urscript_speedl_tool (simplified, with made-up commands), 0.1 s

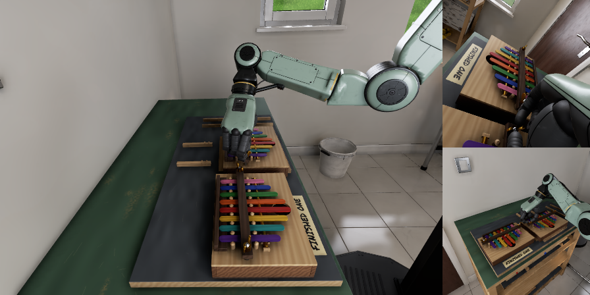R 52 350 555, 0 100 0, -30 0 -95, 5, tips 22 39 129, 24 73 131, 8 52 89, -13 49 79. Camera 434, -1 50 86, 100 3 0

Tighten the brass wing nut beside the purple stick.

speedl(in_tool([-0.004, 0.000, 0.007, -0.02, 0.00, 0.78]), a=5)
rq_move(244)
set_thumb([0.000, 0.000, 0.000])
set_index([0.000, 0.000, 0.000])
set_middle([0.000, 0.000, 0.000])
set_ring([0.000, 0.000, 0.000])
